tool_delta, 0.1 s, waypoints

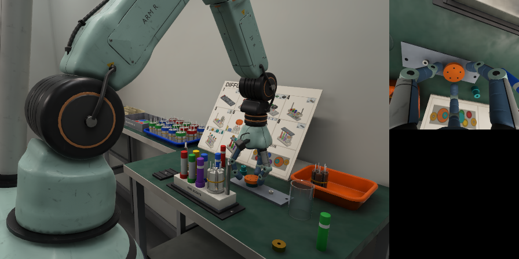R 164 322 723, 0 100 1, -43 0 90, 53, tips 0 -34 147, 30 18 146, -30 17 146. Base. Camera 360, 0 25 97, 100 0 0

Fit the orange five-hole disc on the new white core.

R500498505500499500501t500500500i501500500m500500500 B500500500
